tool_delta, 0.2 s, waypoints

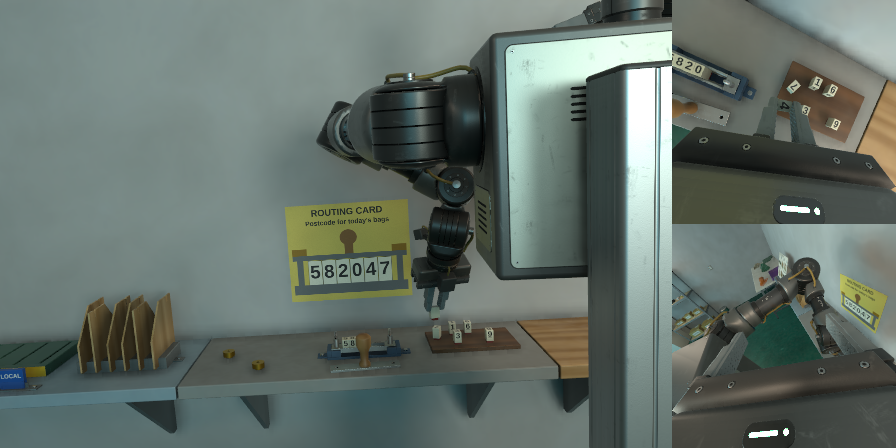R 349 -139 944, -94 29 17, 23 18 96, 110. L 190 344 1156, -8 87 49, 98 -1 19, 19. Base. Camera 451, -1 13 99, 100 7 0

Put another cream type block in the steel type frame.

R499500499 L509468500521500465494 B500500500
